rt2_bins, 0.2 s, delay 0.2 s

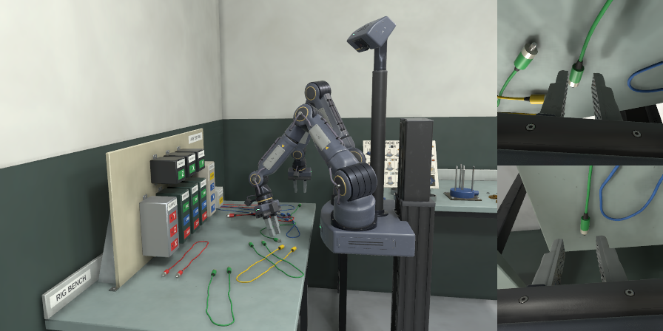R 293 -471 100, -1 -35 -94, 100 -1 -1, 34. L 359 16 36, -31 18 -93, -51 -86 0, 26. Base. Camera 142 1599 574, 19 -97 -16, -98 -19 -2

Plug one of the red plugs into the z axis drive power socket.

0 128 128 128 128 128 128 176 134 125 146 128 128 128 184 128 128 128
